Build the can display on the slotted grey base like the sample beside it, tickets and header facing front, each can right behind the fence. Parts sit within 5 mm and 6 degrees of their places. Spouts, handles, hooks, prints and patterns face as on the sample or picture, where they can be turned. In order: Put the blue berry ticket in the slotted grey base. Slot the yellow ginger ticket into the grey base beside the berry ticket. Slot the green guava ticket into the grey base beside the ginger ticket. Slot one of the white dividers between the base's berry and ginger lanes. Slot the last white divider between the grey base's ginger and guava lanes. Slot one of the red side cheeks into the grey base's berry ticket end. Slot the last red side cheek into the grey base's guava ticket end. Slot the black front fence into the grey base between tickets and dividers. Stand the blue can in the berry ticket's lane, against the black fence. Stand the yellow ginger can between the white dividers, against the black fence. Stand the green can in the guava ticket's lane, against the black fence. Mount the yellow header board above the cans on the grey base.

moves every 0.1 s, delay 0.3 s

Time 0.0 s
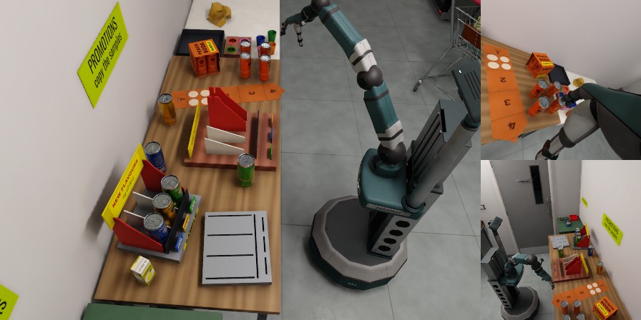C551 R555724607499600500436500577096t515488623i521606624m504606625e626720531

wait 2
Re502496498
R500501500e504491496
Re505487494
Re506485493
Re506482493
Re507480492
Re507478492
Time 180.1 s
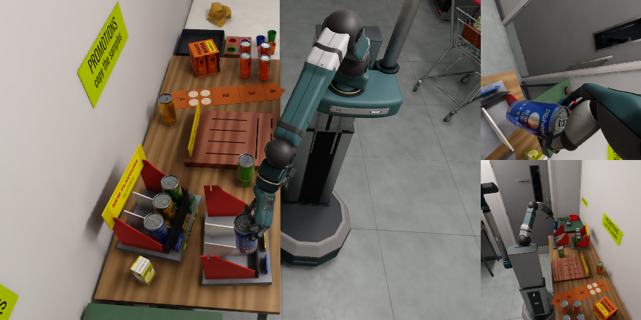C551 R502719367448585506512514402041t516509625i516585626m506545563e563622456

hold
hold
hold
hold
hold
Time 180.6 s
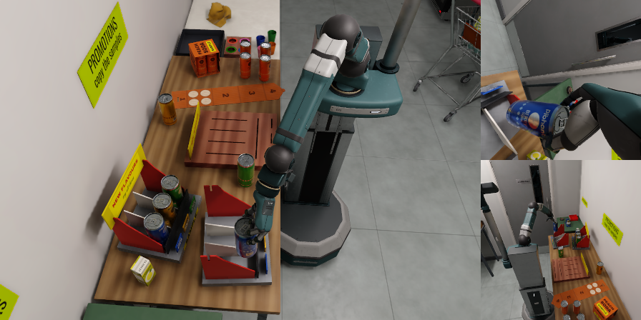C551 R502724367448585505512514402041t516509625i516585626m506545563e562624454

hold
R500496502
hold
hold
hold
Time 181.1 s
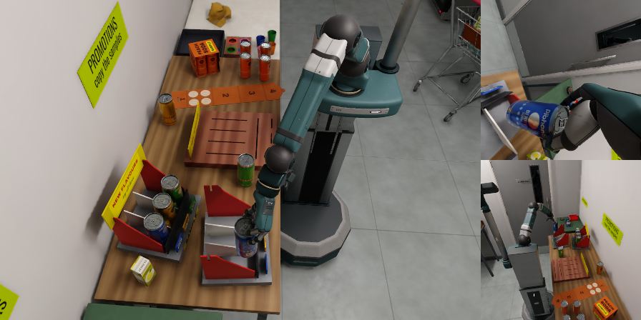C551 R502724367448585505512514402041t516509625i516585626m506545563e562624454

hold
R499505500t500521498i501477497
R498514499500499501500t499519498i500479497
R498525499t499518498i500480498
R499530499t499517498i501481498
R500533501t499517499
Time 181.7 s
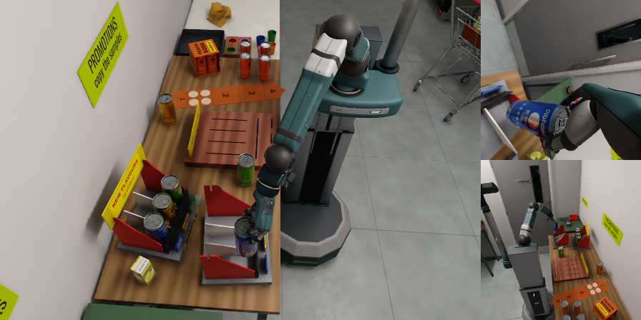C551 R501725367447585506512514402042t516508625i516585626m506545563e561625453

R501532501i501482499
R501528501t498516499i500483499
R501524501
R502521501
R502519501t498515499
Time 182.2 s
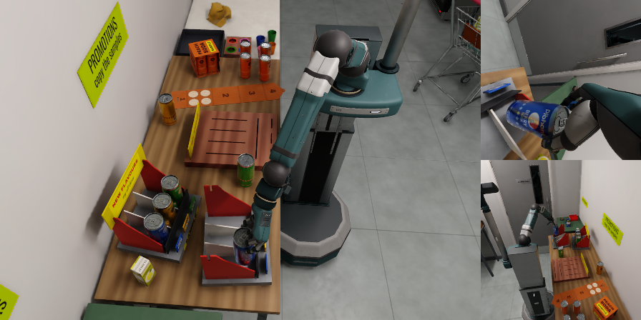C551 R501741367447585505513514402042t516508625i517585626m506545563e558633448

R502518500
R502516500
R502513500
R502510501
R502507501
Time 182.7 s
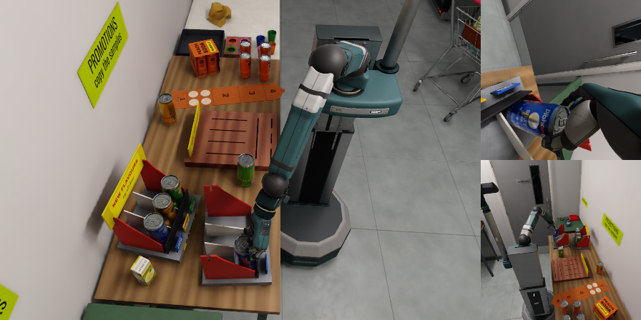C551 R501753367447585505513514402042t516508625i516586626m506545563e555640444

R503507501
R501506501501503497500
R500505500502507493500
R498504500502513488500t503517499i502485499
R497503501501518485500
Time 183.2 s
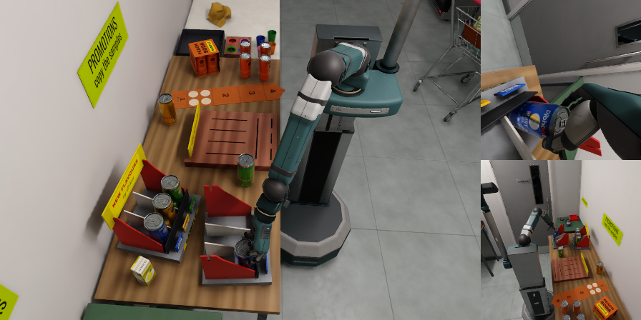C551 R502758367447584504513513402042t514507625i515585626m506545563e554644442

R496503501500521484500
R495504500499522484500
R495504501498524484500
R496504502498524485500t505518500i500486499
R496505503497525486500
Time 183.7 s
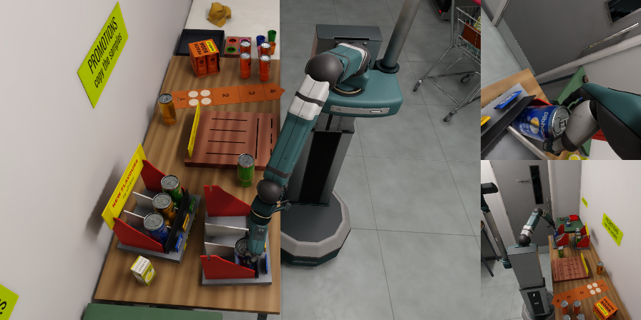C551 R501759367467593515492513401043t512506624i516584626m506545563e553645442

R497505504496525487500
R497505504495525487500
R498506504494525488500
R498506504493523490500
R499506504494519492500
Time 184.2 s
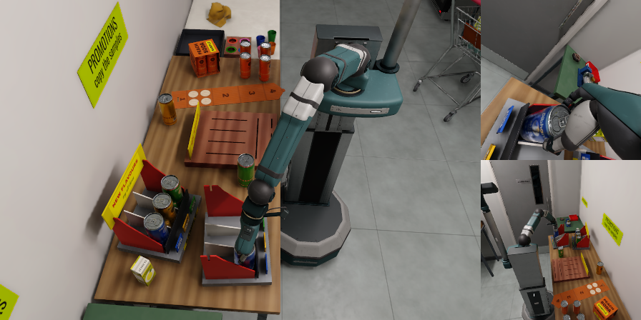C551 R501758367498599515456513411043t513507625i515585625m506545563e550648443

R500506504496514494500
R500506503497510495500t505517499
R501506503499506497500
hold
hold
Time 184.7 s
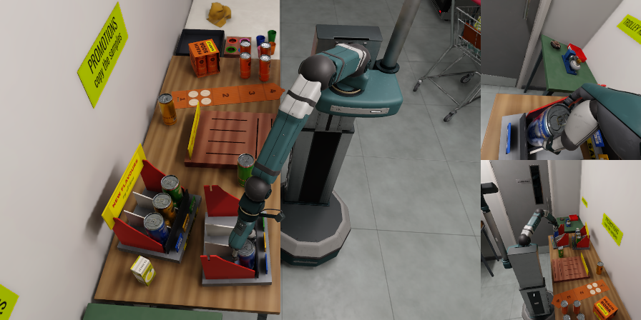C551 R500758367516599502430513430042t514508625i515585625m506545563e549647444

Rt500516499i501484499
hold
hold
R501505501502497501500t497517499
R501505500503494502500
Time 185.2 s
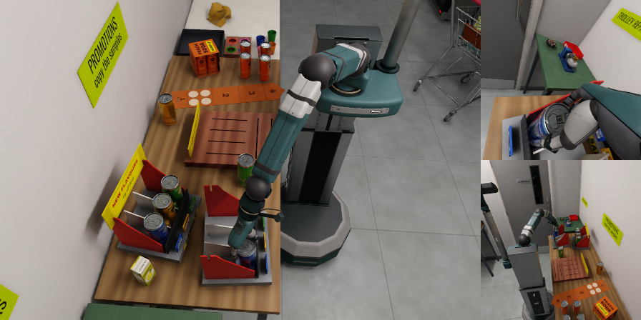C551 R500758368518598499427513433043t518507625i515585625m506545563e549647444

R501506499503494502500
R501506499503495501500
R501506500502497501500
hold
hold
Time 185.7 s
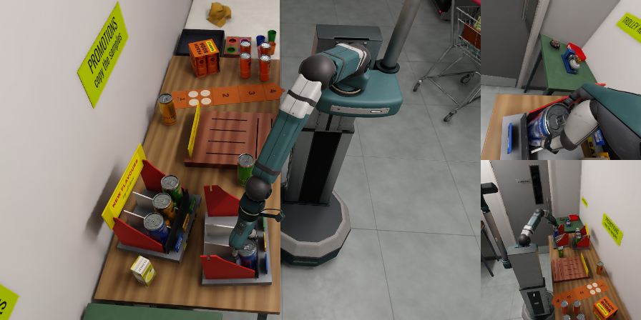C551 R500758367515599503431513429043t517507625i515584625m506545563e549647444

hold
hold
R500508501t498513499i501489499
R500507501t499504500i500496500
R501505502t500499500i500501500
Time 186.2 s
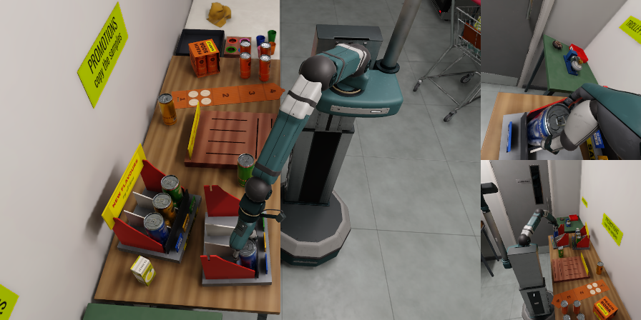C551 R500758367515599504432513428043t517506625i515584625m506545563e549647444

R501503502t500498500i500504500
R500500502t500497500i500505500
R500497501
R500493500
R501490500t499501500i500502500m500499505
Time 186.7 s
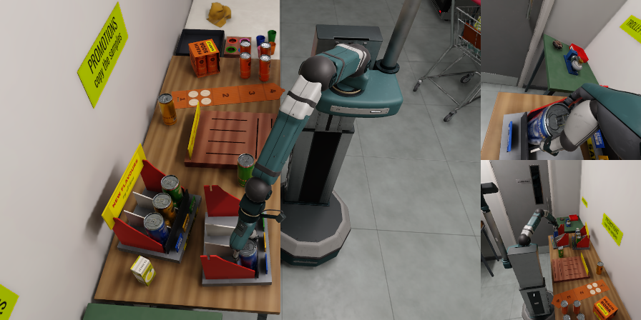C551 R501759367515599504432513428047t518504624i515586625m506545563e549647444

R501486500i500502500m500498507
R500483501t498501500m500499509
R500483500t499500500m500500506
R500487500m500501504
R501493500
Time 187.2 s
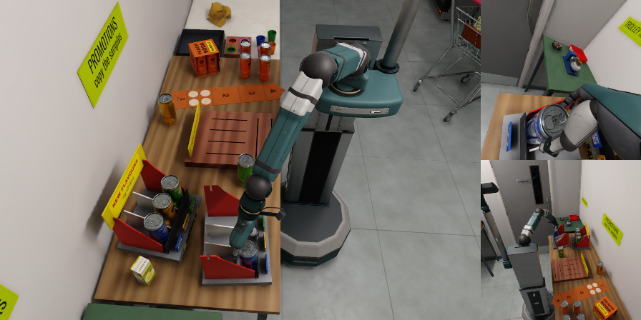C551 R501755367515599504432514428049t517503624i515590625m506543567e550645445

hold
Rm500500501
hold
hold
hold
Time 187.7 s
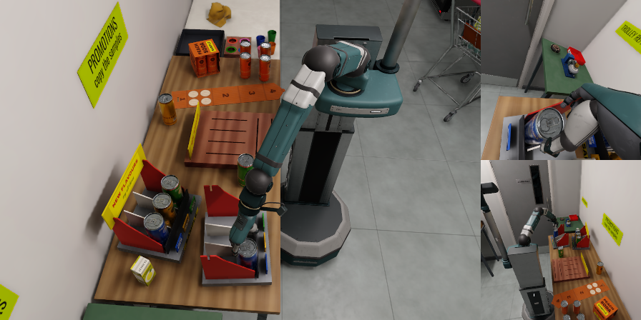C551 R501749367515599505432514428050t515503624i515591625m506544574e551641446

hold
R500501499500500500500
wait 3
R501509500
R502518499500499500500
R502521499
R501517499
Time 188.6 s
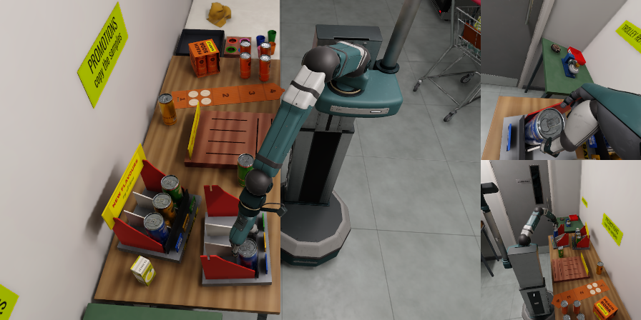C551 R501750367515599505432514428050t515503624i515591625m506544574e551642446

R500509500
R500504500
R500500500
Rt499505500i500494500
hold
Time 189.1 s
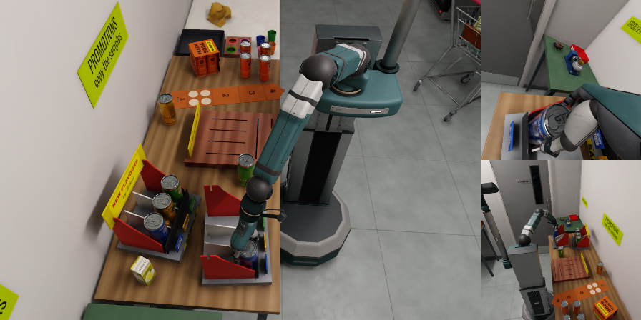C551 R501758367515599505433514427050t515503624i515591625m506544574e550647444

R500500500t500505500i500494500
Rt501500500i500499500
Rt501506500i501493500m500500499
Rt500513500i501487500m500500497
Rt500518499i501482499
Rm500500497
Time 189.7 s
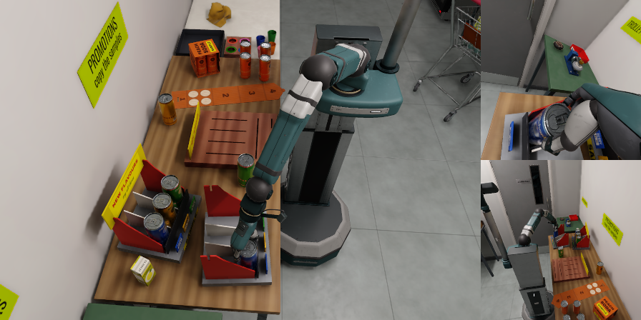C551 R501758367515599505433514427044t515506624i515586625m506544574e550647444

Rt500518499i501482499m500500497
Rm500500497
Rm500500497
hold
R499498500t501517499i502483499m500500497
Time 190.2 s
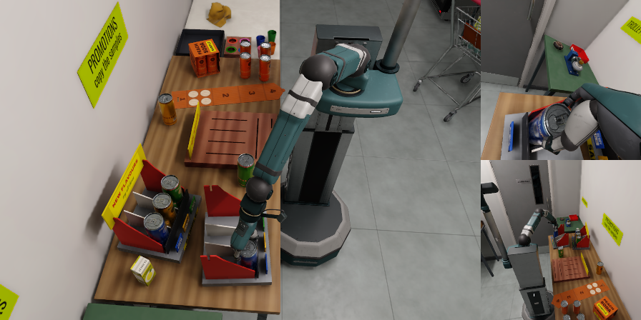C551 R501758367515599505433514427042t515507624i515585625m506544569e550647444

R499497499
R499499499m500500497
R499503500
R500506501
R500508501500501499500t501517499i501485499m500501499
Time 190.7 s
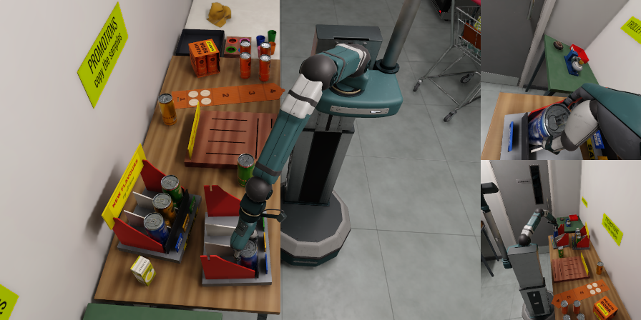C551 R501758367515599505433514427042t515507625i515584626m506544565e550647444

R499508501499504498500
R499508502498508497500
R499508502497509496500
R499508502497508497500
R499507502498505498500
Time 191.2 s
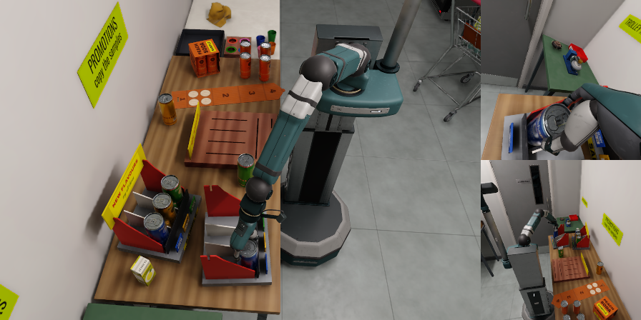C551 R501758367516599503430513429043t516506624i516583626m506545563e550647444

hold
hold
hold
hold
Rt499509500i500493500
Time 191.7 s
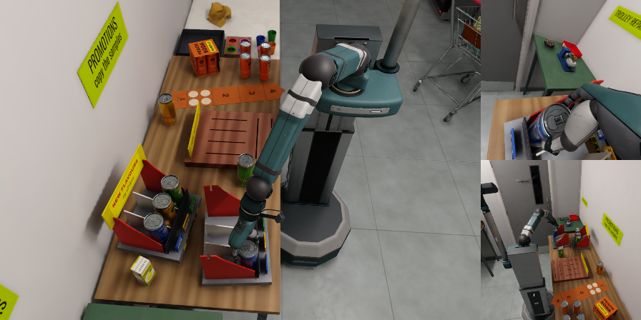C551 R501758367520598497425513436043t516506624i516583626m506545563e549647444

R500506502t499500500i500499500
R500504502t499498500i500502500
R500502502t499496500i500504500
R500499502t499496500
R500495501i500502500
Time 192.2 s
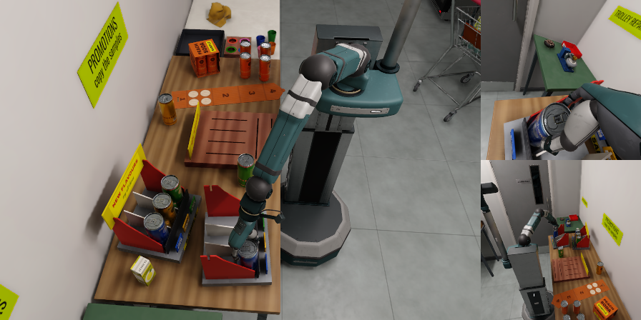C551 R501759367520598497425513436046t517504624i516585626m506545563e549647444

R500493501t499500500i499503500m500499504
R500490500m500500506
R500486500m500500506
R500482500t499501500i500501500m500500506
R501483500m500499505
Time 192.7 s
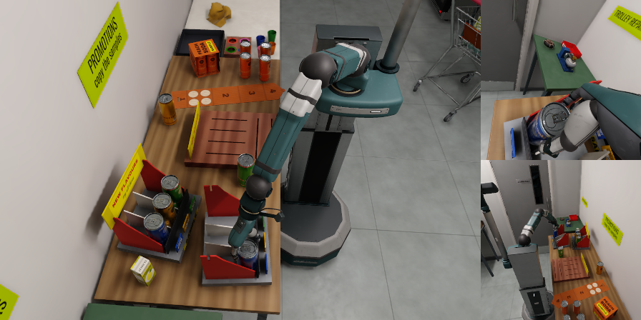C551 R501756367520598497425513436051t516501624i515590626m506544567e550645445

R500487500
R500493500m500500502
hold
hold
R501509498
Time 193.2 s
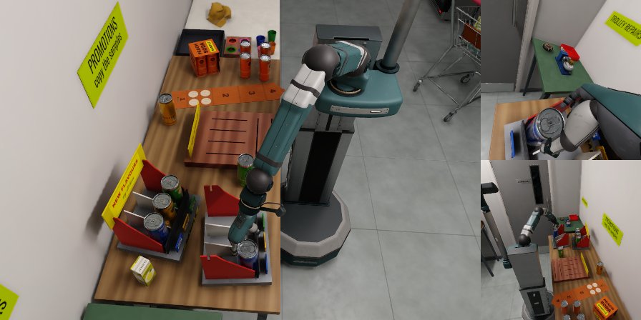C551 R501749367520598497425513436050t515502624i515591626m506543573e551641446

R502518497501500499500
R502521497
R501517498
R501510500
hold
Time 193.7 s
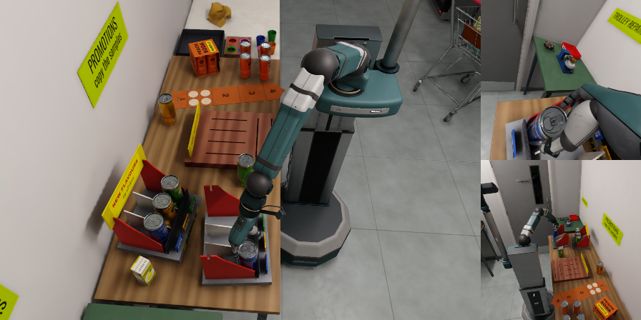C551 R501754366521598498425515436050t515502624i515591626m506544574e551643445

hold
Rt500506500i500497500
hold
Rt500505500i500497500
Rt500505500i500496500
Rt500499500
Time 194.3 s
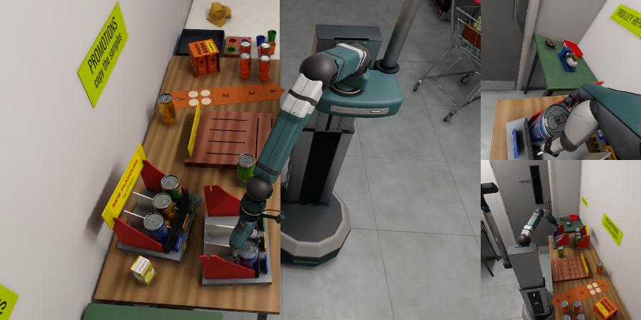C551 R502757366521598498425515436047t515505624i515589626m506544574e550646444

Rt500504500
Rt501514500i501488500m500500498
Rt501524498i501480499m500500497
R500500500t501525497i501478498m500500497
Ri501477497m500500497
Rt502524497m500500497
Rm500500497
Rt502525497m500500497
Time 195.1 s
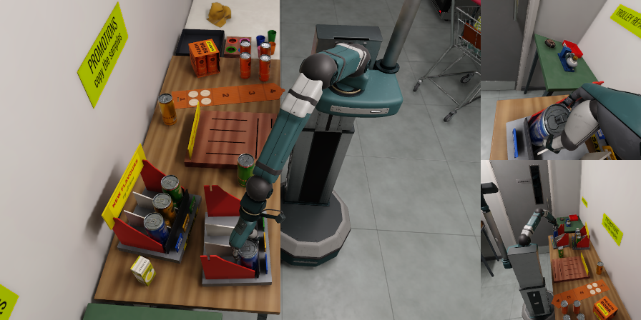C551 R502757366521598498425515436041t515509624i515586626m506544571e550646444

hold
R499497500m500500497
R498494501
R497496502m500500497
R497499502
